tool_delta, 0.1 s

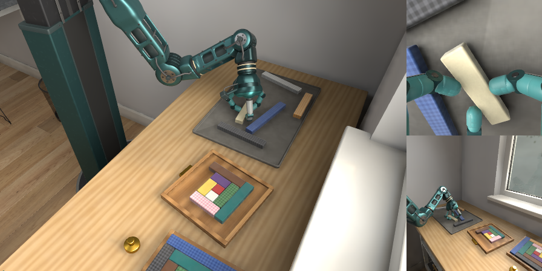R 151 700 815, 9 100 -2, -6 2 100, 35, tips 0 -26 136, 24 14 136, -21 12 135. Base. Camera 1473, 0 70 71, 100 0 0

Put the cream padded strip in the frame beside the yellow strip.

R500497484501498501485t500501499i496497498m502499499 B500500500
